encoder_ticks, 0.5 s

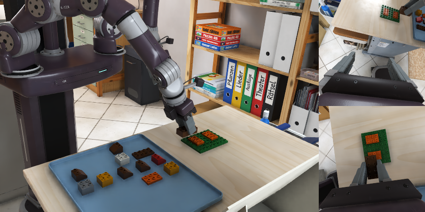R joints -23 48 20 71 43 32 90, 528 93 65, 10 43 -90, 97 -22 0, 31. L joints 68 7 41 136 101 39 -1, 261 312 108, 60 -18 -78, -21 -98 6, 94. Torso joints 634. Base. Camera 1020 -665 537, -57 71 -41, 77 64 4
1791,2599,2274,2856,2533,2412,3077,31,2818,2124,2517,3597,3193,2495,2037,94,634,0,0,2048

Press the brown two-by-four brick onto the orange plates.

1740,2779,2167,2679,2438,2462,3242,1,2819,2123,2517,3598,3192,2496,2036,94,634,0,0,2048
